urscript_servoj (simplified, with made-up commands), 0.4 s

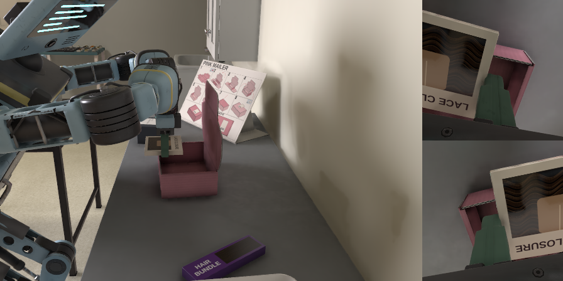R joints 138 25 -93 100 103 -89 74, 501 -73 124, -1 2 -100, 1 100 2, 0. L joints 131 25 -84 99 97 -96 75, 505 73 126, 0 -2 -100, 0 100 -2, 0. Torso joints 281. Base. Camera 461 -1079 538, 16 92 -35, 99 -16 2
right: servoj([2.4082, 0.4365, -1.6317, 1.7369, 1.7960, -1.5530, 1.2998])
right: rq_move(255)
left: servoj([2.2858, 0.4308, -1.4725, 1.7292, 1.6904, -1.6746, 1.3078])
left: rq_move(255)
set_torso([0.281])
set_base([0.000, 0.000, 0.0000])

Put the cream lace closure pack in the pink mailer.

right: servoj([2.4064, 0.4340, -1.6279, 1.7372, 1.7981, -1.5459, 1.2987])
right: rq_move(254)
left: servoj([2.2839, 0.4306, -1.4691, 1.7303, 1.6914, -1.6664, 1.3098])
set_base([-0.001, 0.000, 0.0094])
